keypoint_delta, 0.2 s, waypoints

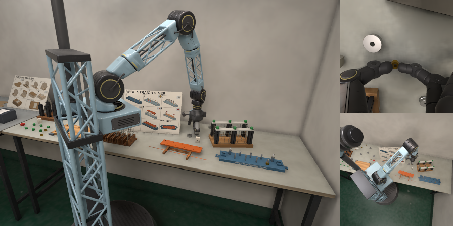R 192 642 1298, 1 100 1, -3 -1 100, 10, tips 0 -20 158, 30 123 158, 0 13 160, -30 124 157. Base. Camera 653, 1 36 93, 100 -2 0

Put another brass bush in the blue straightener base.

R500496500500500510500500490t500503498i500493506m500493496r500492506 B500500500
